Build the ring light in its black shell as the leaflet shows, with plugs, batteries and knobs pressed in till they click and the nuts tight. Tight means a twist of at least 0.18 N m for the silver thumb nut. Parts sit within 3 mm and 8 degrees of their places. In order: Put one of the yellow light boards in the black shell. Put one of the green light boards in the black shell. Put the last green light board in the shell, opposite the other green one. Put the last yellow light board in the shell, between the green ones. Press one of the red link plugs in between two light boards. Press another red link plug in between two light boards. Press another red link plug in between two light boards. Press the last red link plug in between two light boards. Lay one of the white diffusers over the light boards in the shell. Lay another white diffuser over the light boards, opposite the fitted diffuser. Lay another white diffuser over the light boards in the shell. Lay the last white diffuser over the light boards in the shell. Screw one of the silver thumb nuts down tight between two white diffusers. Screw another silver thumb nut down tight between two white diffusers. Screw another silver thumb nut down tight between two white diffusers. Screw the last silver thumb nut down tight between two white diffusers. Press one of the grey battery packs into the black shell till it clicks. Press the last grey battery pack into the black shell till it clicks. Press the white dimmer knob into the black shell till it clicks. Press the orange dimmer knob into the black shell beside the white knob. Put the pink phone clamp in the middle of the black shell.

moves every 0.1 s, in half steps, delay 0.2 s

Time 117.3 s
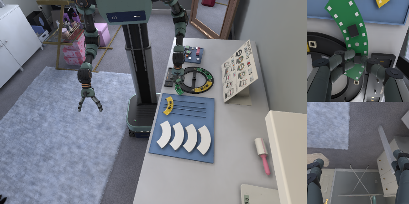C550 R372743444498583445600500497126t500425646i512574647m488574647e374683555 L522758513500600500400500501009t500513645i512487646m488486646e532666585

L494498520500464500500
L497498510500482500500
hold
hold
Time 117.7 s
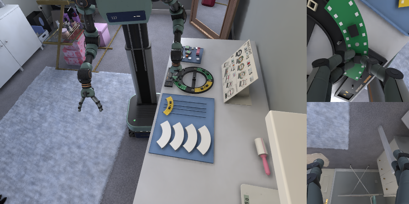C550 R372743444498583445600500497126t500425646i512574647m488574647e374683555 L521758518500600500406500467009t500513645i512487646m488486646e530664589

hold
hold
hold
L500500500
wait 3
L513500505500498500500
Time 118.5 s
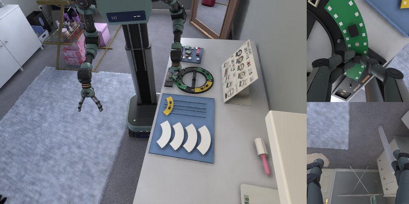C550 R372743444498583445600500497126t500425646i512574647m488574647e374683555 L520758518500600500406500466009t500513645i512487646m488486646e530664589

L527502510500496500500
L537506515500496500500
L539508516500494500500
L532510513
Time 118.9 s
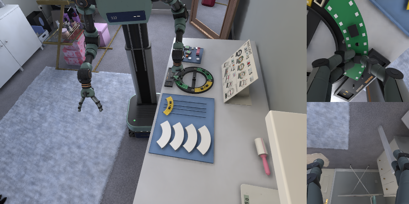C550 R372743444498583445600500497126t500425646i512574647m488574647e374683555 L525759520500600500407500464009t500513645i512487646m488486646e536662588

L519510508
L507506504
L501500503
hold
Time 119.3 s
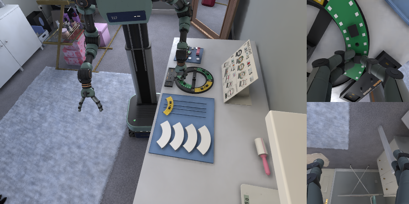C550 R372743444498583445600500497126t500425646i512574647m488574647e374683555 L530761522500600500407500462009t500513645i512487646m488486646e541660588

hold
Lt500491496i500506498m500507497
L499502502500498500500
L499506502
L500508500
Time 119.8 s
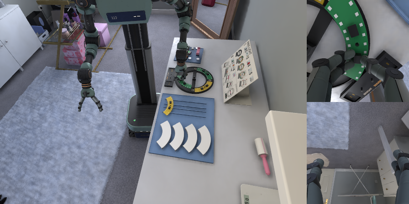C550 R372743444498583445600500497126t500425646i512574647m488574647e374683555 L530761522500600500407500462009t500513645i512487646m488486646e541659588

L500508500
L498510499
L500510500
L500510500
